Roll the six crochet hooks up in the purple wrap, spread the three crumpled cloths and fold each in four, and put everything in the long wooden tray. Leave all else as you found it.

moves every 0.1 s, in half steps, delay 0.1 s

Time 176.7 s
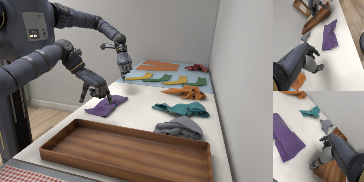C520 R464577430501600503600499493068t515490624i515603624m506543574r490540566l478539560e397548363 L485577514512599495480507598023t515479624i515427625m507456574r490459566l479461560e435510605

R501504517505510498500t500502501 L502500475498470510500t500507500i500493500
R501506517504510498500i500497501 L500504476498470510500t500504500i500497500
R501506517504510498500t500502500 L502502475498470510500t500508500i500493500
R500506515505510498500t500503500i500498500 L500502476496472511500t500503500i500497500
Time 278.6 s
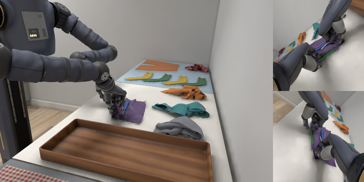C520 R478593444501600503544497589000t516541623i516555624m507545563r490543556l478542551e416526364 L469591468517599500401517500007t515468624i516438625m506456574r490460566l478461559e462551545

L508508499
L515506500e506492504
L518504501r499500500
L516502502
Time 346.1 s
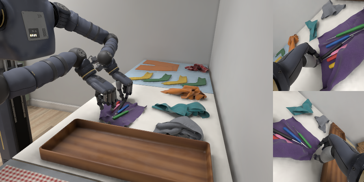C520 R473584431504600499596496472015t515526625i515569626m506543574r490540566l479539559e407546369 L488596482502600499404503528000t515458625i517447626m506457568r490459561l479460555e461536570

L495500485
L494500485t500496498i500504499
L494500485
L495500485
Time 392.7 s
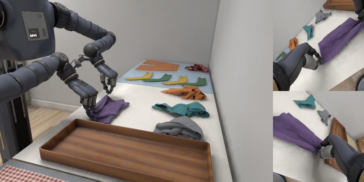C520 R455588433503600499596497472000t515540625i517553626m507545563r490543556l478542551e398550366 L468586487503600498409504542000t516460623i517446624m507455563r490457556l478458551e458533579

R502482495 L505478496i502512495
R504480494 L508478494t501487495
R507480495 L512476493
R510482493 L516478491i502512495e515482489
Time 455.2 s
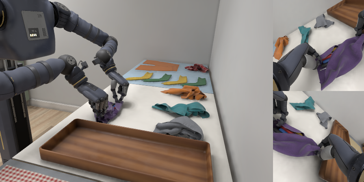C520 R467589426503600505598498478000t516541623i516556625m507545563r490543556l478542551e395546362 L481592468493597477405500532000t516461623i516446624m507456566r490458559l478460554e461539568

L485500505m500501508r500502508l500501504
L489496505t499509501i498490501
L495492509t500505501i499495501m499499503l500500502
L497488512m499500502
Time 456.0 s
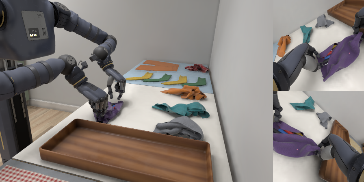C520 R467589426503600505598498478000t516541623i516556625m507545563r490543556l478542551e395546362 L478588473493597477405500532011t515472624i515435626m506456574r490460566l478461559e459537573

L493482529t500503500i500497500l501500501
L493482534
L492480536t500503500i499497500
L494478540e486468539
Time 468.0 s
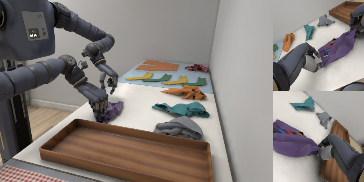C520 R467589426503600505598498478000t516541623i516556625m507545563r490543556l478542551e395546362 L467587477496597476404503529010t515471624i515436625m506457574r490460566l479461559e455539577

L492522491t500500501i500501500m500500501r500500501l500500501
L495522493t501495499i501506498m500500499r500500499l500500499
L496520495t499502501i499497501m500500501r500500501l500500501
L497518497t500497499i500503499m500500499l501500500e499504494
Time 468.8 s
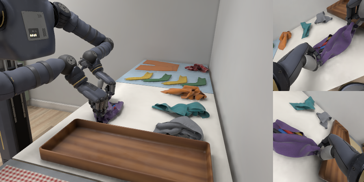C520 R467589426503600505598498478000t516541623i516556625m507545563r490543556l478542551e395546362 L466595476496597476404503529004t515467624i516439625m506457574r490460566l479461559e454543575

L498502501t500500501i500500501m500500501
Lt500495499i500505499m500500499
L496500502t500498500i500501500m500499500
L496500502t500495500i500505500
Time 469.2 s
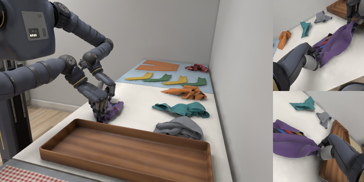C520 R467589426503600505598498478000t516541623i516556625m507545563r490543556l478542551e395546362 L465596476496597476404503529001t515465624i516441625m506457574r490460566l478461559e453543575

L496500502t500497501i500503501m500500501
L496500502t500497500
L496500502t500496500i501505500
Lt500495500i501506500
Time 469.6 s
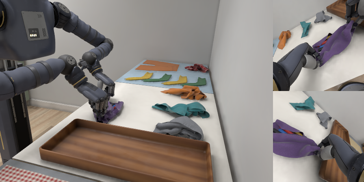C520 R467589426503600505598498478000t516541623i516556625m507545563r490543556l478542551e395546362 L465596476496597476404503529000t515462624i516444626m506456575r490460566l478461559e453543575

Li501506499
L500492500t500493500i501507498
L502486499t500493499i501505499
L504482498t501488496i502511497m500500498r500500499
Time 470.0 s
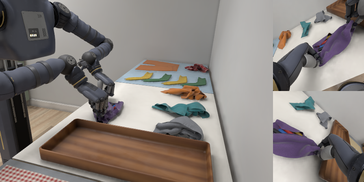C520 R467589426503600505598498478000t516541623i516556625m507545563r490543556l478542551e395546362 L465595476496597476404503529000t515462626i517447626m506457575r490460566l478461559e453543576

L504480498t502480493i503519493m500500497r500500497l501499497
L505480498t502476491i504523490m500500497
L507480497m500500497r500500497
L508478494m500500497r500500497l501500498
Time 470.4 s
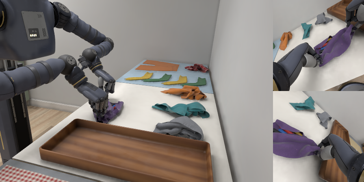C520 R467589426503600505598498478000t516541623i516556625m507545563r490543556l478542551e395546362 L466590476496597476404503529000t515462626i516448626m506456571r490460563l479460556e455541575

L510476493m500500497l500500498
L516476493m500500497r500500497l500500498
L521476493m500500497r500500497l500500498e515484494
L523476492m500500497l500499498e518482490
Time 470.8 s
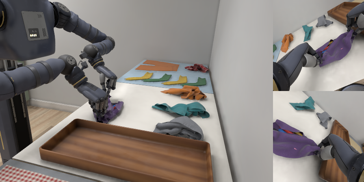C520 R467589426503600505598498478000t516541623i516556625m507545563r490543556l478542551e395546362 L469585474496597476404503529000t515462626i516448626m506456568r491460560l479460554e457539574

L525476491m500500497r500499498l500499498
L517484495m500500497l500499498
Lr499499498
Lm500499498r499499499l500499499
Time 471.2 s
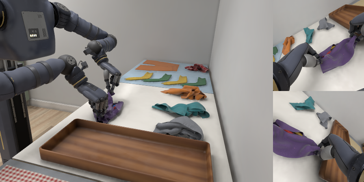C520 R467589426503600505598498478000t516541623i516556625m507545563r490543556l478542551e395546362 L473581473496597476404503529000t515462626i516448626m507456564r490459557l478459552e459537573

hold
Lr500498499
hold
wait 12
R500492500 L505488498
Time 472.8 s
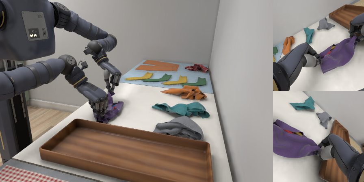C520 R467589426503600505598498478000t516541623i516556625m507545563r490543556l478542551e395546362 L473581473496597476404503529000t515462626i516448626m506455563r490457556l478458551e459537573

R500484500 L511476495
R500482500 L513472494
R501484502 L515476494
R501486502 L517480495
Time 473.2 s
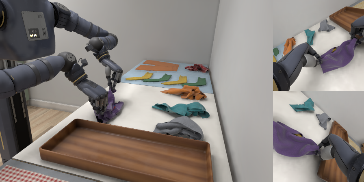C520 R467586426503600505598498478000t516541623i516556625m507545563r490543556l478542551e396545361 L476576472496597476404503529000t515462626i516448626m506455563r490457556l478458551e461535572

R502488499 L517484495
R502492499 L517490495
R502494499 L519494494
R503496501 L519500494
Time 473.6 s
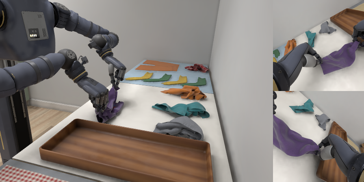C520 R467584426503600505598498478000t516541623i516556625m507545563r490543556l478542551e397545361 L480574471496597476404503529000t515462626i516448626m506455563r490457556l478458551e463533571

R503496501 L521502493
R503498501 L524506494
R504498498 L525510493
R504498498 L525512491499498498500e505498491
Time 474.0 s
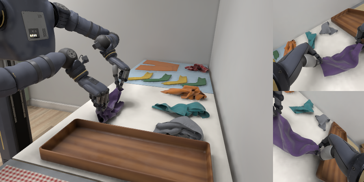C520 R468583426503600505598498478000t516541623i516556625m507545563r490543556l478542551e398544361 L485576469496597476404503528000t515462626i516448626m506455563r490457556l478458551e463534569

R504500498 L525514491
R503500501 L523514492
R503500501 L519516494
R504500498 L517516495
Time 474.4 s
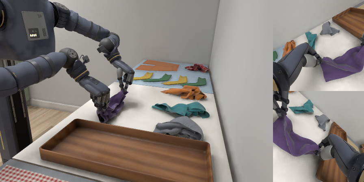C520 R469584426503600505598498478000t516541623i516556625m507545563r490543556l478542551e398544362 L490579467497597476404504528000t515462626i516448626m506455563r490457556l478458551e464534568

R504504498 L515518495
R502508499 L515522495
R502510499 L513524494
R502510499 L512524497
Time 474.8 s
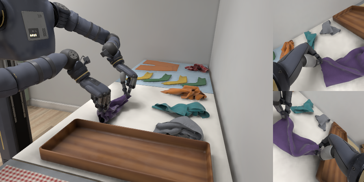C520 R469585426503600505598498478000t516541623i516556625m507545563r490543556l478542551e398545362 L493583466497597476404504528000t515462626i516448626m506455563r490457556l478458551e464536566

R502510499e502496499 L512524497
R502510499 L511524495
R502510499 L509522496
R498510501 L505520498
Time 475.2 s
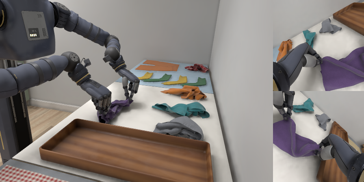C520 R470588426503600505598498478000t516541623i516556625m507545563r490543556l478542551e398545362 L496589465497597476404504528000t515462626i516448626m506455563r490457556l478458551e463538565

R498506501 L506518499
R500506500 L504516500
R500506500 L504516500
R500506500 L504516498
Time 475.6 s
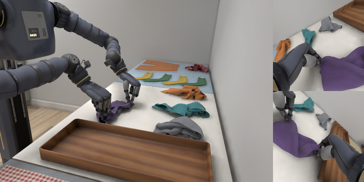C520 R470589426503600505598498478000t516541623i516556625m507545563r490543556l478542551e397545362 L497592465497597475404504528000t515462626i516448626m506455563r490457556l478458551e463539564

R500506500 L502514499
L500510500
hold
hold
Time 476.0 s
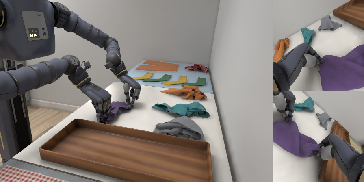C520 R470590426503600505598498478000t516541623i516556625m507545563r490543556l478542551e397545362 L497594465497597475404504528000t515461626i516448626m506455563r490457556l478458551e462540564

hold
hold
L503502503
L506506508i504522491
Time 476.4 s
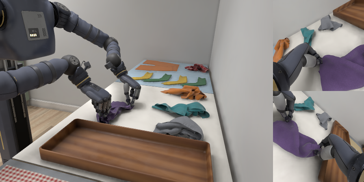C520 R470589426503600505598498478000t516541623i516556625m507545563r490543556l478542551e397545362 L497595465497597475404504528000t515462626i516448626m506455563r490457556l478458551e462540564

L509506505t502483494i503515494m500500502r500501502l500501501
L513500499t501491497i501506498m500501507r500501504l501503503
L510486498t500506498i498488500m500501507r500503507l501502507e510486498
L503476503t499499498i498498499m500500506r500502508
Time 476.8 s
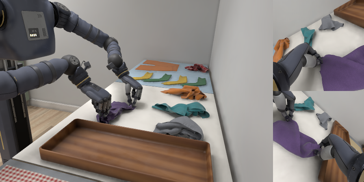C520 R470590426503600505598498478000t516541623i516556625m507545563r490543556l478542551e397545362 L499594466497597475404504528000t515462625i517446626m506456568r490459560l479461554e463539564

L499474507t500508498i498489498m500500506
R500498500 L497474508t500503500i500497500m500500502r500500502l500500502
R500492500504500500500 L497476508503502501500t500511500i499490500m500500502r500500501
R500486500508500499500 L495476509t500506501i499495501m500500501l500500501
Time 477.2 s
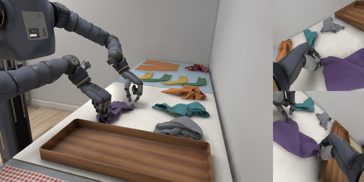C520 R470589426503600506598498478000t516541623i516556625m507545563r490543556l478542551e397545362 L499589467496597476404503528006t515468624i516438625m507456573r490460565l479461559e464536566

R500484500508500499500 L492474512503500501500t500509500i499492500
R498484501508500499500 L489474516t500503500i500497500
R498482501510500498500 L488474516503500501500t500506500i500494500
R498484501510500498500 L486476517503500503500t500503500i500498500
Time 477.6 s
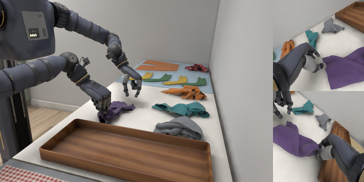C520 R470585426505599514598498478000t516541623i516556625m507545563r490543556l478542551e395544360 L496582471496597478404502528018t515476624i515430625m507456574r490460566l479461559e464534569

R499484498508500499500 L488478518t500506500i500494500
R500484500507500497500 L488480516t500503500i500497500
R500484500509500496500 L487486515503500501500t500506500i500494500
R498486501510500498500 L488490512t501503500i500497500
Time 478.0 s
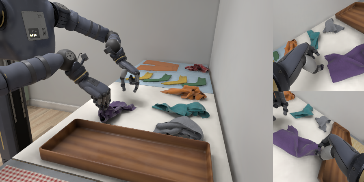C520 R470582426506598519598498478000t516541623i516556625m507545563r490543556l478542551e393543358 L494579474495598479404501528024t515480624i515426625m507456574r490460566l479461559e463531572

R500486500508500499500 L489492509t501505500i500495500
R500486500508500499500 L490496511501500502500t500503500i500497500
R501484502508498499500 L491498510t500505500i500496500
R501484502508498499500 L491498508
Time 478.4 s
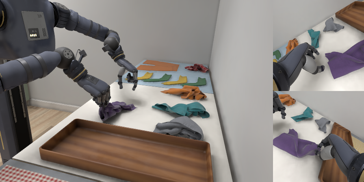C520 R470578427507596526598498479000t516541623i516556625m507545563r490543556l478542551e391541357 L491578477494598480404500528033t515486624i515421625m507456574r490460566l479461559e462530574

R498484501508500499500 L490498507t500504500i500496500
R498486501510500498500 L492498506t500503500
R500486500510500498500 L492496506t500504500i500496500
R501486502507500497500 L492498508i500497500
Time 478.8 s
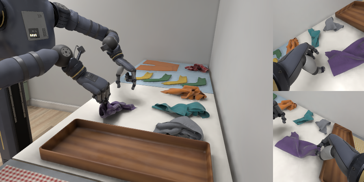C520 R470575427509594533598498479000t516541623i516556625m507545563r490543556l478542551e389540355 L489577478494598480404500528039t515490624i515416625m507456574r490460566l479461559e461530576

R499488503508500499500 L493498505t500504500i500496500
R499488503508500499500 L493498503t500504500i500497500e501492506
R500486500508500499500 L493498503t500505500i500496500
R500488500508500499500 L493500503t500503500
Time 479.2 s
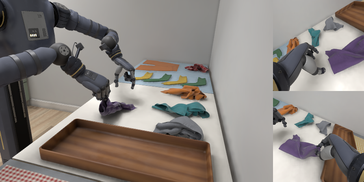C520 R470572428510592537598498478000t516541623i516556625m507545563r490543556l478542551e387539354 L488577479494598480404500528045t515494624i515413625m507456574r490460566l479461559e461529577

R499492503
hold
hold
hold
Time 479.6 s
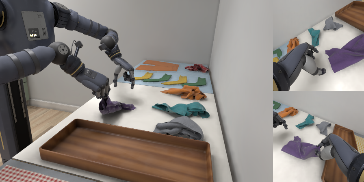C520 R470571428510591539598498478000t516541623i516556625m507545563r490543556l478542551e387539354 L488577479494598480404500528047t515496624i515411625m507456574r490460566l479461559e461529577

hold
R500496500502500499500 L494500485t500503500i500497500
R501492502 L489500470t500504500i500495500
R501490502504500498500e503490497 L487502466t500505500i500495500
R501490502 L488504468t500504500i500496500
